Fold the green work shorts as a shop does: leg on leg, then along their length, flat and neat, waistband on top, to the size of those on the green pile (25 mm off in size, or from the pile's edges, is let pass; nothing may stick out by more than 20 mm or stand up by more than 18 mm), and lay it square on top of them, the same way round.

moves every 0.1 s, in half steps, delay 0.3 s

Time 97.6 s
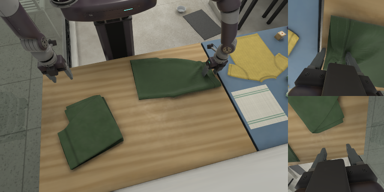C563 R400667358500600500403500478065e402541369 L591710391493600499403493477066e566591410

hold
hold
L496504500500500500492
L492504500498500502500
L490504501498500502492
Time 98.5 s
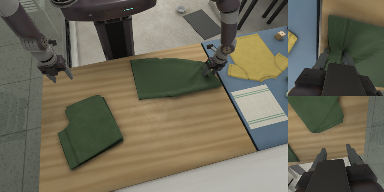C563 R400667358500600500403500478065e402541369 L590710391491600499403491477045e566592409

L488504501
L488504501498500504494
L486504499498500506500
L488504501498500506493
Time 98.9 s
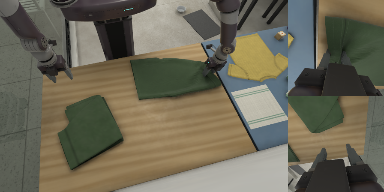C563 R400667358500600500403500478065e402541369 L589710390489599498403489477037e566592409

L488504501498500508500
L490506501498500506493
L490504501
L490504501500500502491
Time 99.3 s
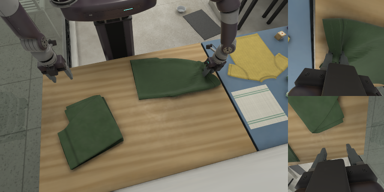C563 R400667358500600500403500478065e402541369 L586710390484599497404483477019e566592410

L488502501500500502491
L492504502500500500494
L494506502500500500494
L494506502500500500495
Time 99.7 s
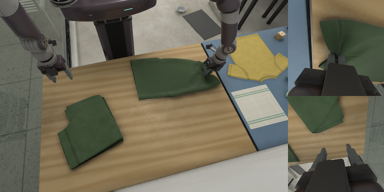C563 R400667358500600500403500478065e402541369 L585709389483598496404482477012e566592409

L494506502500500500495
L494508502500500500495
hold
hold
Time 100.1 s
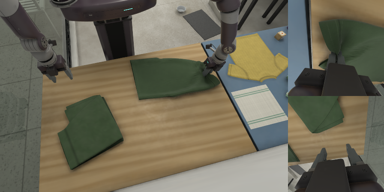C563 R400667358500600500403500478065e402541369 L585709389483598496404483478009e566591409

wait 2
L496496502
L494494502
L492488500500500498500
L490476501
L488468501502500498500
L488466501
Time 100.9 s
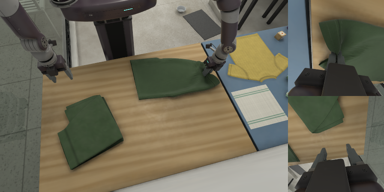C563 R400667358499600500403500478065e402541369 L585708389483598496404483478008e566589409

L488464499500500498500
L486464499500500496500
L484466499502500496500
L484466497502500496500
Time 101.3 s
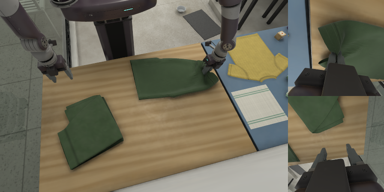C563 R400667358500600500403500478065e402540369 L583701389485599497404485477008e564581408

L480466497
L480468497500500496500
L480470497502500496500
L480474497502500498500
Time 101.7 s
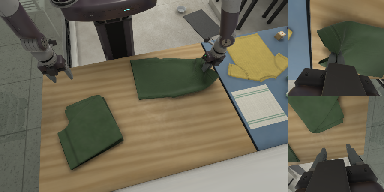C563 R400667358499600500403500478065e402541369 L579693388488599498403488477008e561573407

L484480499500500498500
L490486499
hold
L498498502
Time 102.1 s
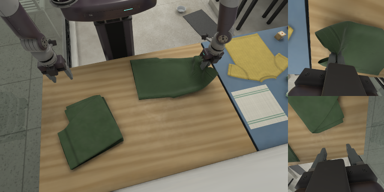C563 R400667358500600500403500478065e402541369 L575688387491600498403491477008e558566406

hold
hold
hold
L494492500500500498500
L492486500
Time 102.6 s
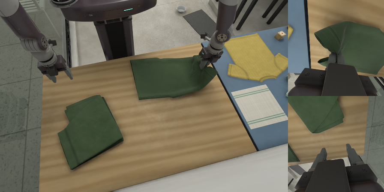C563 R400667358500600500403500478065e402541369 L574687387491600498403491477008e557566406

L488482499502500498500
L484480499502500496500
L482476497
L478470495500500496500
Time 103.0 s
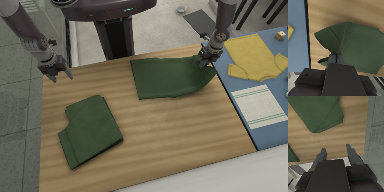C563 R400667358500600500403500478065e402541369 L573685387492600499403492477008e556563405

L474468495500500494500
L472466495502500494500
L468464494502500496500
L462462492502500494500
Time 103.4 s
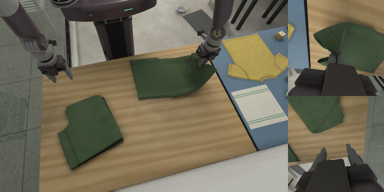C563 R400667358499600500403500478065e402541369 L568679386496600499403496477008e551557404

L460466492502500494500
L458468492502502494500
L456470492502500494500
L455472490502500494500
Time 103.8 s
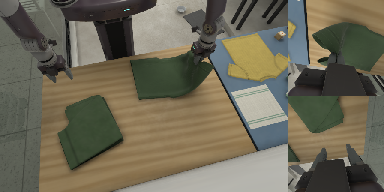C563 R400667358500600500403500478065e402541369 L561672384501600500403501477008e543549403

L453472490502500494500
L451472490502500494500
L449476491502500494500
L447480491502500492500
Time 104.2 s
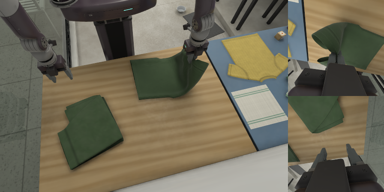C563 R400667358500600500403500478065e402541369 L550665381507600502403507477008e533543402

L449484491502500492500
L450490493502500494500
L449498491502500494500
L449504491502500494500
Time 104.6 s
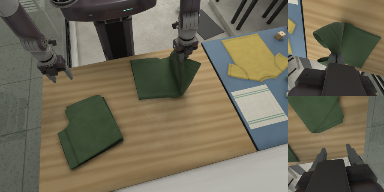C563 R400667358500600500403500478065e402541369 L540661379513599503403513478008e521540403

L449508491502500492500
L449510489502500492500
L449514491502500494500
L450518493502500494500
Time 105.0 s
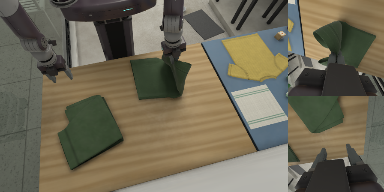C563 R400667358500600500403500478065e402541369 L529662376519598505404520478008e512542401

L454520492500500492500
L456520492500500492500
L460522492502500494500
L468524494502500494500
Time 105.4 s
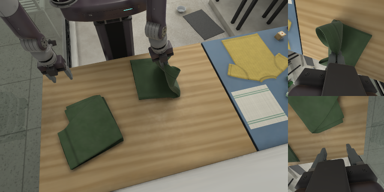C563 R400667358500600500403500478065e402541369 L516667373526596506406527478008e503547399

L474522495502500494500
L476522497500500496500
L480520499500500496500
L484516499500500496500
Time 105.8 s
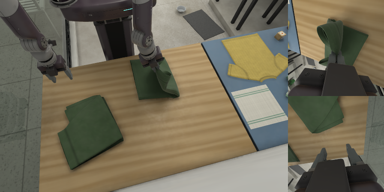C563 R400667358500600500403500478065e402541369 L509672371531595508408532479008e495553395

L490512499
L492508500500500498500
L496504500
hold
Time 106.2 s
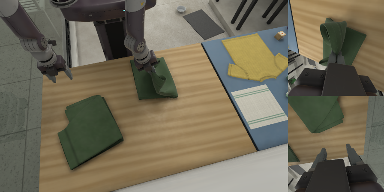C563 R399667358500600500403500478065e402541369 L506676371533594508409534479008e492557393

hold
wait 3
L504498502
hold
hold
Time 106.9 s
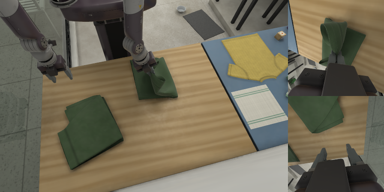C563 R400667358500600500403500478065e402541369 L506676371534594508409535479008e491558393

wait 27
L498502502
L494506502500500498500
L488510501502500496500
L484514499502500496500
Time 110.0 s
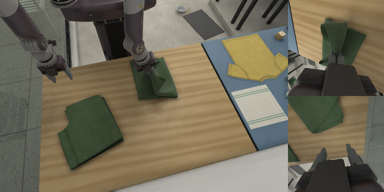C563 R400667358500600500403500478065e402541369 L506677371534594508409535479008e491558393

L480520497500500496500
L478524497500500494500
L478524497502500492500
L476524497502500494500
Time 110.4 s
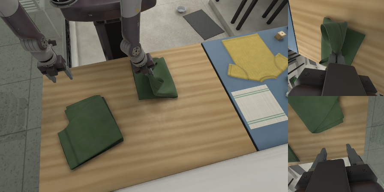C563 R399667358500600500403500478065e402541369 L502680370537592509410538479008e487563391

L476524497502500494500
L478524497502500494500
L478526497500500494500
L478526497500500494500
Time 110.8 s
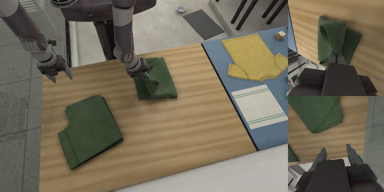C563 R399667358500600500403500478065e402541369 L498686369542590510412543479008e482570389

L480524497502500494500
L480524497502500494500
L478526497502502494500
L480526499502502494500
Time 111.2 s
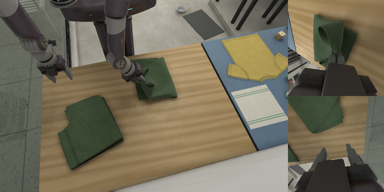C563 R399667358500600500403500478065e402541369 L492692368547587512415548480008e476579388

L482522499500500494500
L486516499500500496500
L490512499500500498500
L494508498
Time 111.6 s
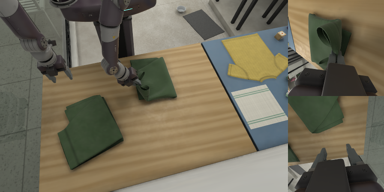C563 R399667358500600500403500478065e402540369 L488698367551585512417553481008e471587388

L498504502
hold
hold
L500498502500500498500
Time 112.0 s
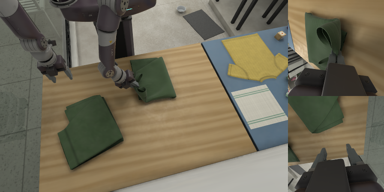C563 R399667358500600500403500478065e402541369 L486701366552584512418554481008e470590388

hold
hold
hold
L502498502
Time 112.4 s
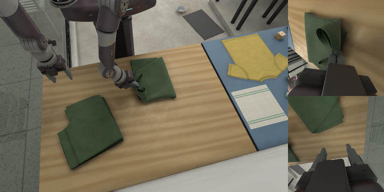C563 R399667358500600500403500478065e402541369 L486701366553584512418555481008e470591388

hold
L500498502500500498500
L496500500502500496500
L494504500502500494500e488512493
L494506502502500494500e486514493
L494504500502500494500e488516497
L494504500502500492500e486516495
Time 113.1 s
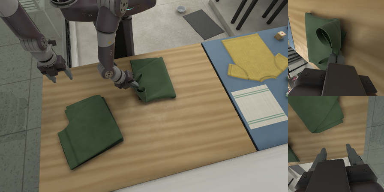C563 R399667358500600500403500478065e402541369 L485701366555583513420556481008e468592387

L494504500502500492500
L494504498502500492500
L492504498502500492500
L494506500502500494500
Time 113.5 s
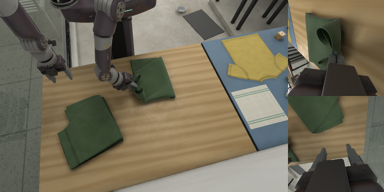C563 R399667358500600500403500478065e402541370 L483703366559579514423561482008e465596386

L496504500500500496500
L500500502
hold
hold
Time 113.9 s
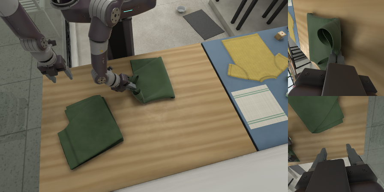C563 R399667358500600500403500478065e402541370 L482704365564576515426565483008e461598382

L500498502500500498500
hold
hold
hold
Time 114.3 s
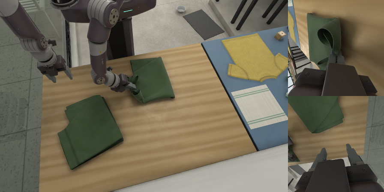C563 R399667358500600500403500478065e402541370 L482704365564576515426565483007e460598382

hold
L500498502500500500514
Re500500498 L500498500500500502523e496494490
L500496500e498494492
L500496502500500502509e500494498
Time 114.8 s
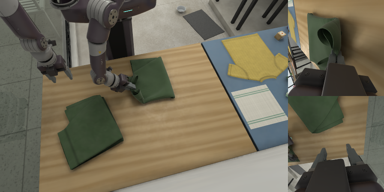C563 R399667358500600500403500478065e402541370 L482704365564575515427566483007e460598382

L498498502e500496500
L496498502498500502500e500496500
L492498500498500508500e502488500
L486500499497500512500e504482498
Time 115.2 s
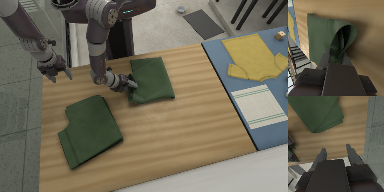C563 R399667358500600500403500478065e402541370 L481704365563576515426565483040e460596381

L482502497497500514500e502484498
L476500495497500516500e502484496
L474500495497500516500e498484498
L474500495495500514500
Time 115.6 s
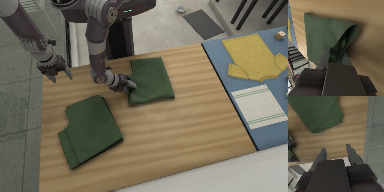C563 R399667358500600500403500478065e402541369 L478704364557581514421558482040e460593381

L476502495495500516500
L476502495497500518500
L478502497497500518500
L478502497495500518500
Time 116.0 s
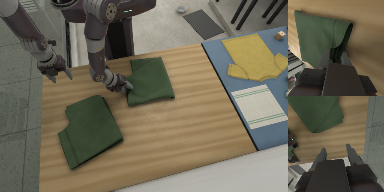C563 R399667358500600500403500478065e402541369 L473704363548587511415550480040e460590380

L476502497495500518500
L474502495497500518500
L470498494497500518500
L470494494495500518500
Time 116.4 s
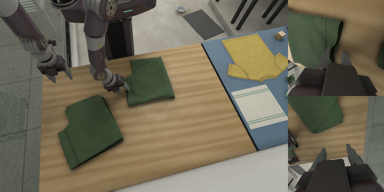C563 R399667358500600500403500478065e402541369 L466705362534594508409535479040e460587380

L472492495495500518500
L478490497495500518500
L488484499497500514500
L496478500499500512500
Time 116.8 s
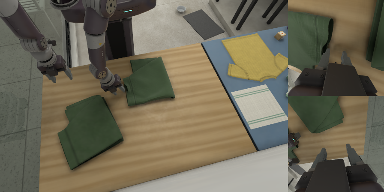C563 R399667358500600500403500478065e402541369 L460705360523597505405524478040e461584380

L500470502499500510500
L500464502497500510500
L500462502497500510500
L500462502499500510500
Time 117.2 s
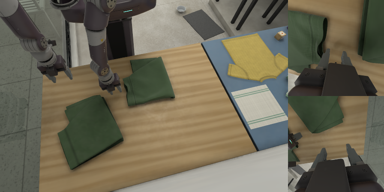C563 R399667358500600500403500478065e402541369 L458700359512599503403512478040e463578379

L504464502500500508500
L506466504500500506500
L512466505498500504500
L516466505498500504500
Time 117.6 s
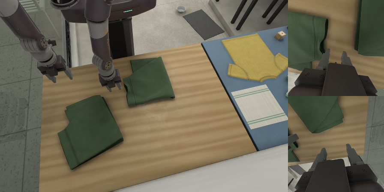C563 R399667358500600500403500478065e402541369 L457693359505600501403505478040e466569380

L520466507
L520468507500500504500
L512480505
L506492502
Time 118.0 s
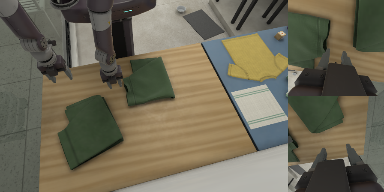C563 R399667358500600500403500478065e402541369 L460685360501600500403501478040e470561381

L502498502
hold
hold
L506500504
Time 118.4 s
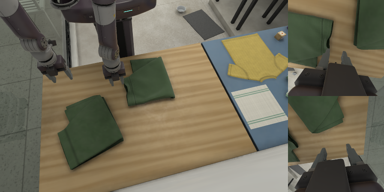C563 R399667358500600500403500478065e402541369 L462682360500600500403500478040e472558381

L512500505
L516502507
L520504509
L526506509
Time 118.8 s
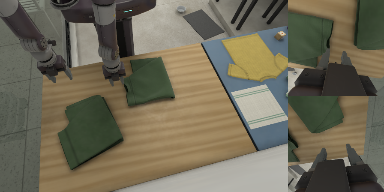C563 R399667358500600500403500478065e402541369 L463683361500600500403500478040e472558381

L530508508
L531512510500498498500
L531514512
L529516513
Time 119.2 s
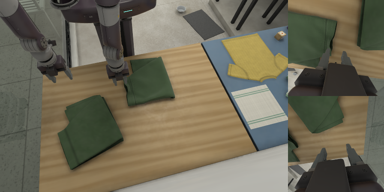C563 R399667358500600500403500478065e402541369 L467684362500600500403500478040e475559379

L529518511
L529522511
L526524509498500500500
L522526509
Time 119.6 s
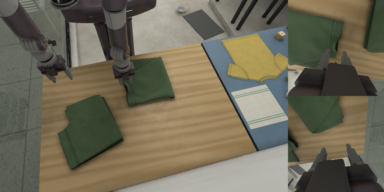C563 R399667358500600500403500478065e402541369 L475688364500600500403501477040e479562377

L518528507
L510532503
L500532502
L494532500
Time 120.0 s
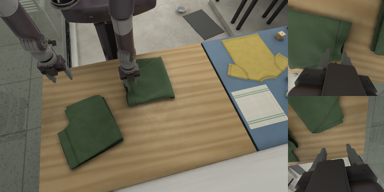C563 R399667358500600500403500478065e402541369 L479694366500600500403500477040e482567375

L492532500
L490528501
L486524499
L488520499
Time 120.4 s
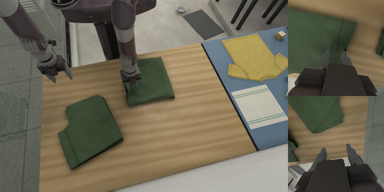C563 R399667358500600500403500478065e402541369 L479701366500600500403500477040e481575374

L492516500500500500497
L496514500500500500508
L498510500
hold
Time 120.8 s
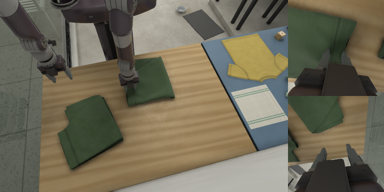C563 R399667358500600500403500478065e402541369 L476707365500600500403500477037e479580374

hold
hold
hold
hold
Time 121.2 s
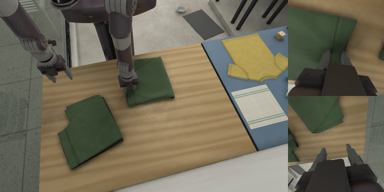C563 R399667358500600500403500478065e402541369 L475708365500600500403500477038e478581374

L500502502
L500504502
hold
L502502504
L502504504
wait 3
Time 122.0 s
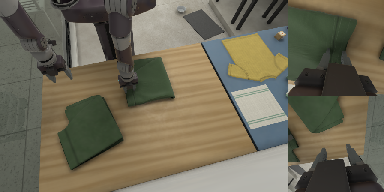C563 R399667358500600500403500478065e402541369 L475709365500600500403500477038e478582374

hold
hold
hold
hold
L502506504
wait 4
L500504504
L502498502
L502496502
L502492504
L502480506498500500500
